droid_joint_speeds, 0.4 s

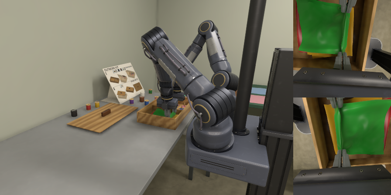R joints 28 27 13 126 -46 30 -66, 347 -273 52, 1 7 -100, 100 1 1, 2. L joints -30 61 20 100 -45 37 -9, 346 -147 53, 0 -18 -98, -100 0 0, 2. Torso joints 530. Base. Camera -12 876 510, 42 -86 -30, -90 -44 1

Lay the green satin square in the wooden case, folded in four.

[-0.01, 0.01, -0.01, 0.01, -0.02, -0.02, 0.02, 0.97, -0.01, 0.01, -0.01, 0.01, -0.01, -0.02, 0.02, 0.97, 0.000, 0.000, 0.000, 0.000]
